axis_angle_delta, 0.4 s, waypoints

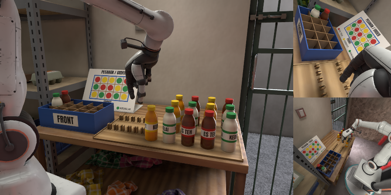R 502 -85 174, 1 1 -100, 59 81 1, 31, tips 21 30 176, 21 103 178, 9 62 105, -14 57 94, -30 55 85. Camera -200 -496 379, 86 45 -25, 46 -89 0

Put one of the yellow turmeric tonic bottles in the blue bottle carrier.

position: 0.1 -6.8 0.0; rotation: -0.89 0.46 0.03 0.8; gripper: 3.0; thumb: 0.0 0.0 0.0; index: 0.0 -0.1 0.0; middle: 0.0 0.0 0.0; ring: 0.0 0.0 -0.1; little: 0.0 0.0 0.0
